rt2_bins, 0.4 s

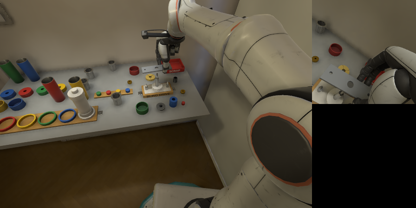R 625 189 154, 2 0 -100, 97 26 2, 38, tips 21 34 176, 34 93 178, 9 94 177, -15 60 79, -31 59 72. Base. Camera 19 164 556, 66 7 -74, 10 -100 0

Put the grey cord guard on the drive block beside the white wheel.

0 124 126 98 128 128 128 211 128 128 128 128 128 128 128 128 128 128 128 128 128 128 128 128 128 128
